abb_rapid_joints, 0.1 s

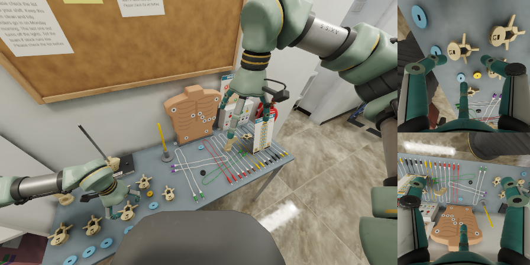R joints 110 32 -79 105 -118 134 118, 433 -133 1220, 0 0 -100, 0 100 0, 142, tips 0 -82 147, 71 41 147, -71 41 147. L joints 63 68 -92 134 -144 93 86, 311 303 873, 0 -1 -100, 71 71 0, 73, tips 0 44 147, 39 -22 147, -38 -22 147. Torso joints 431. Base. Camera 108 0 1470, 72 -1 -69, -2 -100 0
T_ROB_R: MoveAbsJ [109.7,32.1,-78.8,104.8,-117.5,134.4,117.6], vmax, fine, tool0;
T_ROB_R: g_MoveTo 142.1;
T_ROB_R: Set_thumb [0.0,-81.8,146.7];
T_ROB_R: Set_index [70.7,40.8,146.7];
T_ROB_R: Set_middle [-70.7,40.8,146.7];
T_ROB_L: MoveAbsJ [63.1,68.3,-91.9,134.1,-144.1,93.0,85.9], vmax, fine, tool0;
T_ROB_L: g_MoveTo 72.7;
T_ROB_L: Set_thumb [0.0,44.5,146.5];
T_ROB_L: Set_index [38.6,-21.8,146.8];
T_ROB_L: Set_middle [-38.5,-21.8,146.7];
Set_torso [430.6];
Set_base [0.0,0.0,0.0];

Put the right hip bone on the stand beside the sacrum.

T_ROB_R: MoveAbsJ [109.7,32.1,-78.7,105.0,-117.5,134.4,117.8], vmax, fine, tool0;
T_ROB_L: MoveAbsJ [66.8,54.1,-90.4,129.2,-143.8,100.6,90.3], vmax, fine, tool0;
T_ROB_L: Set_thumb [0.0,45.1,146.5];
T_ROB_L: Set_index [39.4,-21.6,147.3];
T_ROB_L: Set_middle [-38.4,-21.8,147.1];
Set_base [0.0,-0.1,0.0];
